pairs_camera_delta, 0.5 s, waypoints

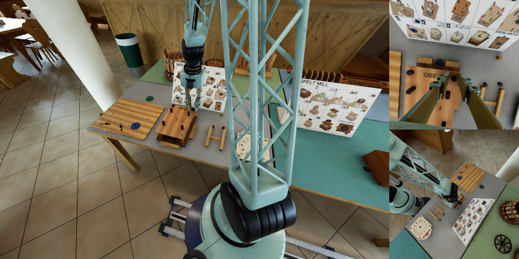R -10 -151 854, 0 64 77, 96 22 -18, 33. Base. Head -30 50. Camera 671, 0 -64 -77

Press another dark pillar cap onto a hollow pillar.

position x=+18 y=-9 z=-23 rotation rx=-0.1 ry=-0.3 rz=-0.4 | base forward=+0 left=+0 turn_left=+0.0
